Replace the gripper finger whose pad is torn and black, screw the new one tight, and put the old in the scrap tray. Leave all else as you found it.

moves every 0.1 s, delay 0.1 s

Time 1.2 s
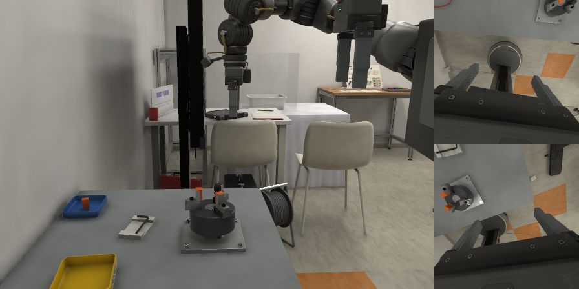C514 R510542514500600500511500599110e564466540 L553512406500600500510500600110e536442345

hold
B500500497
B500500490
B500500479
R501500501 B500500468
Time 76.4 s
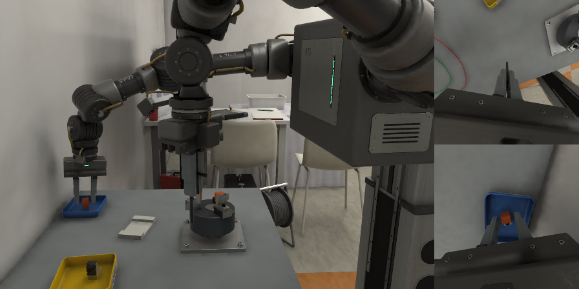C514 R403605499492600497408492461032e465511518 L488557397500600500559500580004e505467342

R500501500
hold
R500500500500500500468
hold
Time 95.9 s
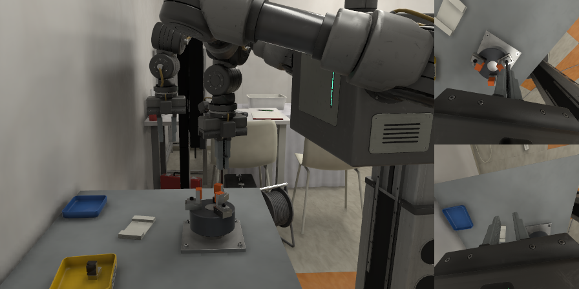C514 R461564519500600500599500510026e485473571 L501569471500600500589500546004e489479415

L501506500500481500500
hold
hold
hold
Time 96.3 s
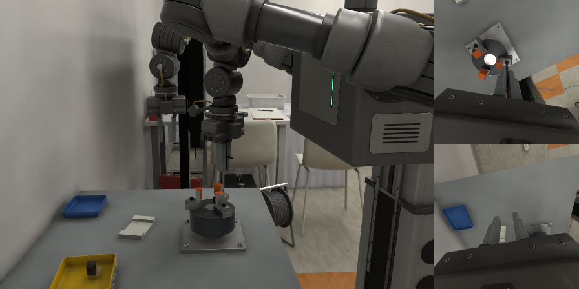C514 R461564519500600500599500510026e485473571 L501571471500600500565500576004e489479416

L500501499500525500500e502493500
L499501499500550500500
L498501499500566500500
L498501499500567500500e505488503
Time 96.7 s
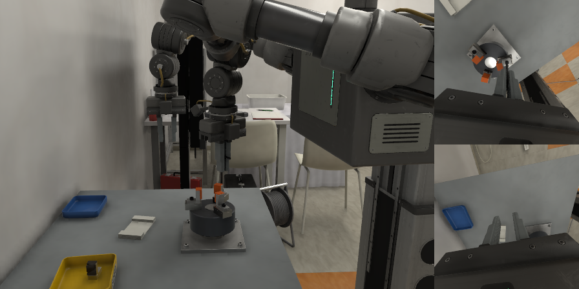C514 R461564519500600500599500510026e485473571 L501571471500600501585500553004e489477416

L498501500500566500500
L498501500500567500500
L498501501500567500500e507488507
L498501501500568500500
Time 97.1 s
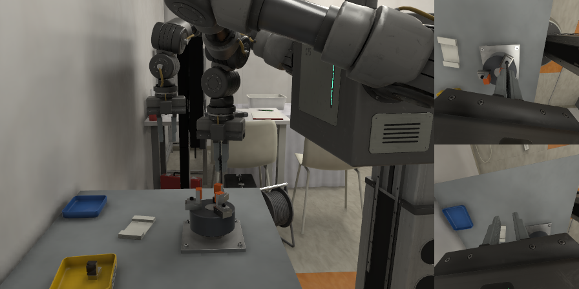C514 R461564519500600500599500510026e485473571 L500571471500600501595500468004e491472417

L499501502500567500500
L499501502500567500500e509486509
L500501502500567500500
L500501502500568500500e504495506
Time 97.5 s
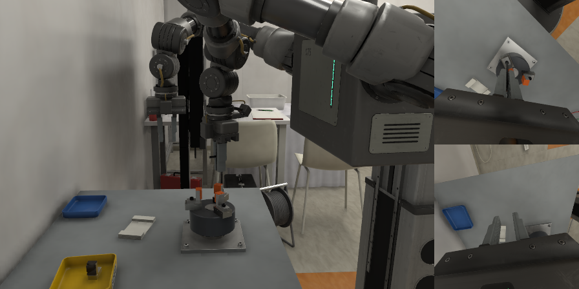C514 R461564519500600500599500510026e485473571 L499571472501600500534500406004e494467420

L501501502500567500500e500501502
L501501502500567500500e497506500
L502501502501567500500
L502501501501567500500e498504499
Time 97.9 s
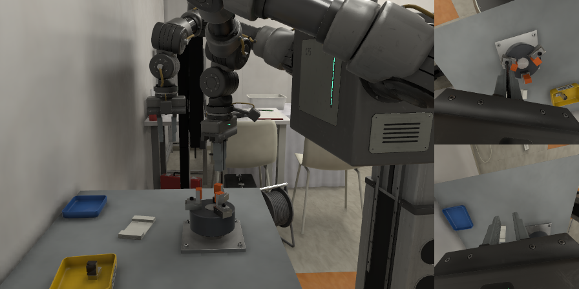C514 R461564520500600500599500510026e485473571 L500571473500600499447500415004e495466422

L502501501500567500500
L503501501500567500500e497506499
R500500500 L503501500500567500500
L503501499500567499500e497505498
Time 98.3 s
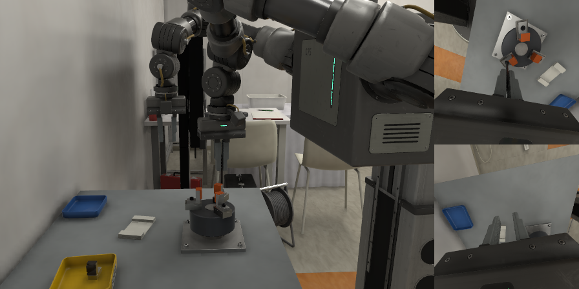C514 R461564519500600500599500510026e485473571 L500571473500600499401500488004e496466422

L502501499500568499500
L502501498500568499500e500500499
L502501498500567500500e498502498
L502501498500563500500
